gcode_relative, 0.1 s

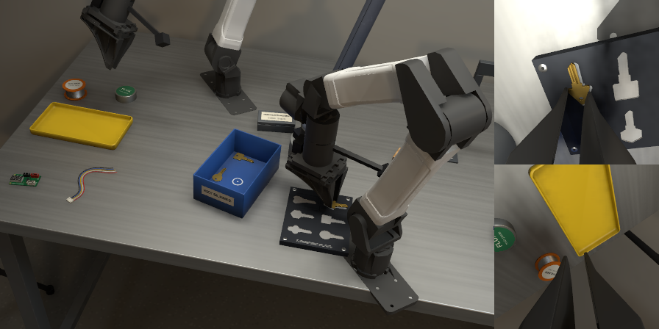R 338 -299 141, 48 -1 -88, 70 61 37, 16. L 48 152 24, -6 -3 -100, 90 44 -7, 18. Camera 589 763 796, -37 -66 -66, -89 45 5

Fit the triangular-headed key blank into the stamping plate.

T1 G91 G1 X0.0 Y0.0 Z0.0 A0.0 B0.0 C0.0 S15.6
T2 G91 G1 X-2.0 Y3.9 Z2.8 A1.2 B0.7 C0.0 S14.7
